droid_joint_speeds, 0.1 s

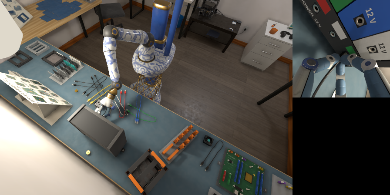R joints 33 58 43 104 26 -39 8, 727 -26 69, 84 -7 -53, 19 -89 41, 4, tips 0 -12 147, 6 3 145, -10 4 146. Torso joints 515. Base. Camera 946 373 953, -49 -18 -85, -44 89 7

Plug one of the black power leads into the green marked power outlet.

[0.11, -0.08, 0.10, 0.23, -0.03, -0.12, 0.02, 1.00, 0.000, 0.000, 0.000, 0.000, 0.000, 0.000, 0.000, 0.000, 0.000, -0.004, 0.000, 0.000, 0.00]
